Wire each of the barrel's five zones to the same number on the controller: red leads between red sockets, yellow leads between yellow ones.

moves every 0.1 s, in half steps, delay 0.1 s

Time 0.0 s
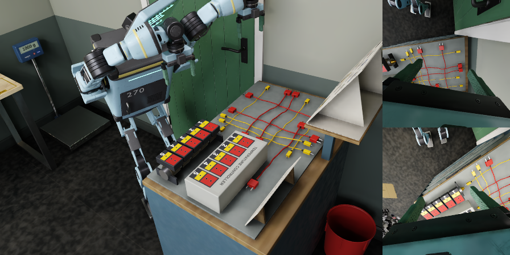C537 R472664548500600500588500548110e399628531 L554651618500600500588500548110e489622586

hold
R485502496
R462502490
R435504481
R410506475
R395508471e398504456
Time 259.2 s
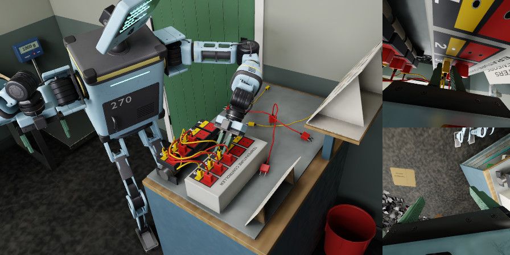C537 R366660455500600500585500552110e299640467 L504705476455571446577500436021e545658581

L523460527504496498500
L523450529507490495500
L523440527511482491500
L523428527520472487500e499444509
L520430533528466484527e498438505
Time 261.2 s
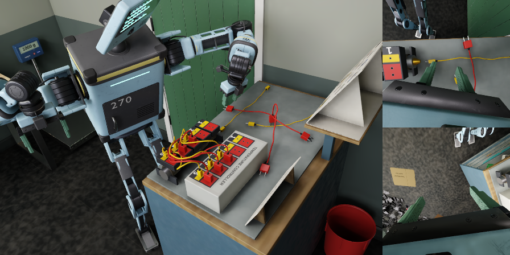C537 R366660455500600500585500552110e299640467 L521701558474591531577500564048e542649620

L509536596525458528500
L509538587522462525500
L508540569516470522500
L504542544510482513500
L502540521505490507500
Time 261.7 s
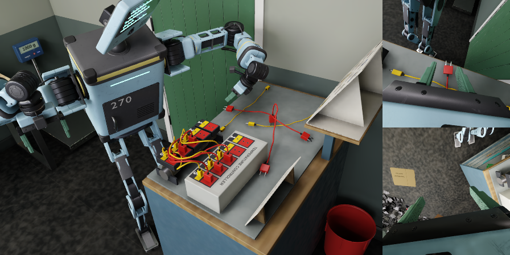C537 R366660455500600500585500552110e299640467 L523712581441574533549501587048e535655636

L501538506
L500526500
L500512500
hold
hold
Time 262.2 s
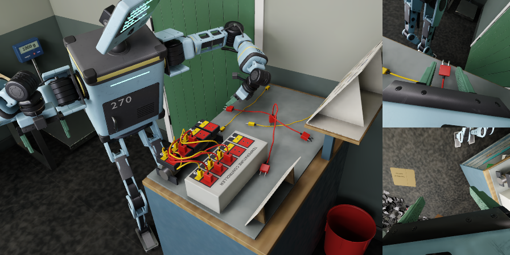C537 R366660455500600500585500552110e299640467 L523719583439573532547500588048e535655635

hold
hold
L501514502501498502500
L499530503502496504500
L499538503503496503500
L501536502
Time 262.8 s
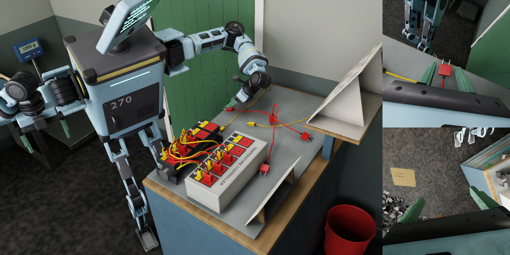C537 R366660455500600500585500552110e299640467 L523724583437571532545500589048e536655633

L500528500
L500520500
L498512501
hold
L500500500
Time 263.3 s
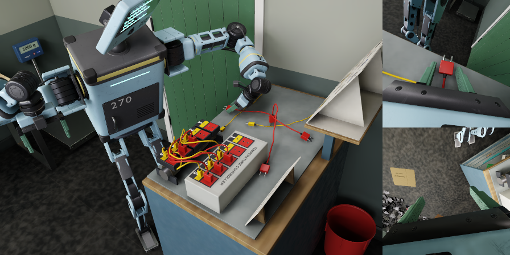C537 R366660455500600500585500552110e299640467 L523729583437571532545499589048e537655631

L500500500500500500470
hold
hold
hold
hold
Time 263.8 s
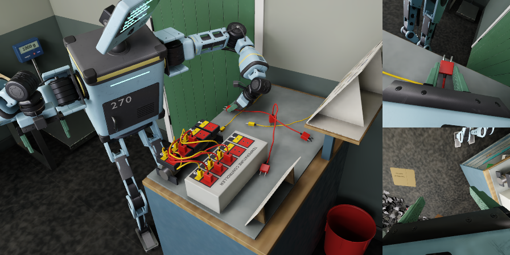C537 R366660455500600500585500552110e299640467 L523729583437571532545499589031e537655631

hold
L487486486497500499500
L474474470497500497500
L467466460498500494500
L464462457497500493500
L468456457496504491500
